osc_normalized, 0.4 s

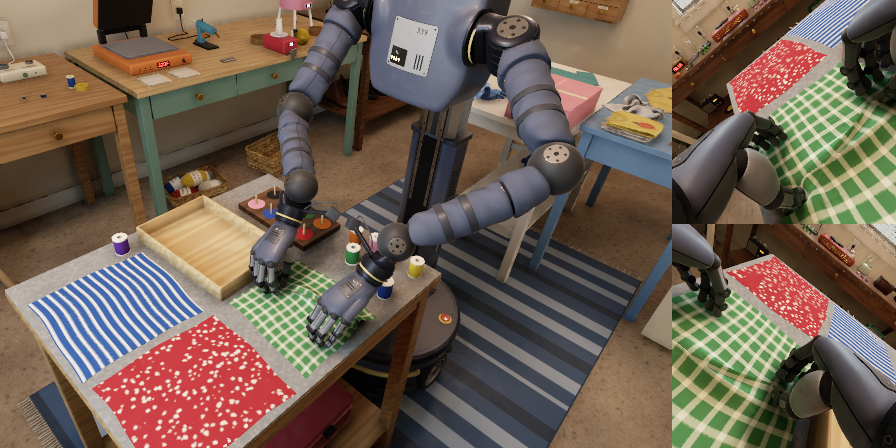R 607 90 795, 2 12 -99, 99 13 4, 14, tips 16 34 124, 21 62 125, 4 65 125, -12 59 122, -28 61 109. L 603 243 795, 1 -12 -99, -99 15 -3, 67, tips 15 -5 124, 21 -88 126, 4 -87 125, -12 -88 121, -26 -86 110. Base. Camera 1101 669 1525, -61 -53 -59, -69 72 7

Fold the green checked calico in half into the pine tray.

[0.000, 0.000, 0.000, 0.000, 0.000, 0.000, 0.71, 0.000, 0.020, -0.010, 0.000, -0.008, -0.003, 0.000, -0.011, -0.004, 0.000, 0.000, 0.000, 0.000, 0.000, 0.000, 0.003, -0.002, 0.001, 0.000, 0.000, 0.000, -0.33, -0.001, -0.016, 0.003, 0.000, 0.014, 0.000, 0.000, 0.016, 0.000, 0.000, 0.014, 0.000, 0.000, 0.008, -0.002, 0.000, 0.000, 0.000]
